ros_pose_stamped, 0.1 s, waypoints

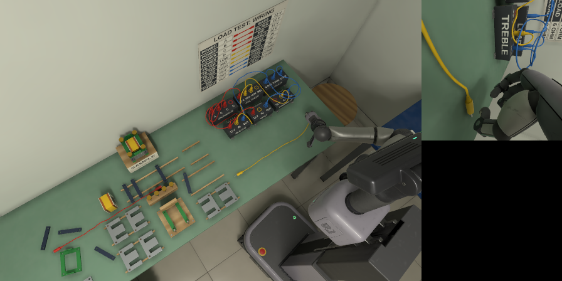R 361 -388 39, -9 -62 -78, 98 -17 3, 11, tips 15 23 91, 14 56 91, 5 36 62, -8 34 56. Base. Camera 223 450 1329, 29 -28 -92, -68 -73 1
pose: {position: {x: 0.3611, y: -0.3883, z: 0.0390}, orientation: {x: 0.724, y: 0.603, z: -0.247, w: 0.224}}
gripper: {position: 0.0106}
thumb: {thumb_x: 0.0146, thumb_y: 0.0228, thumb_z: 0.0905}
index: {index_x: 0.0144, index_y: 0.0560, index_z: 0.0911}
middle: {middle_x: 0.0054, middle_y: 0.0362, middle_z: 0.0622}
ring: {ring_x: -0.0085, ring_y: 0.0337, ring_z: 0.0556}
base: {forward: 0.0000, left: 0.0000, turn_left: 0.000}

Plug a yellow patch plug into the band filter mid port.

pose: {position: {x: 0.3617, y: -0.3852, z: 0.0446}, orientation: {x: 0.707, y: 0.593, z: -0.288, w: 0.256}}
thumb: {thumb_x: 0.0145, thumb_y: 0.0227, thumb_z: 0.0905}
index: {index_x: 0.0143, index_y: 0.0560, index_z: 0.0911}
middle: {middle_x: 0.0054, middle_y: 0.0365, middle_z: 0.0614}
ring: {ring_x: -0.0085, ring_y: 0.0337, ring_z: 0.0557}
base: {forward: -0.0002, left: -0.0007, turn_left: 0.000}
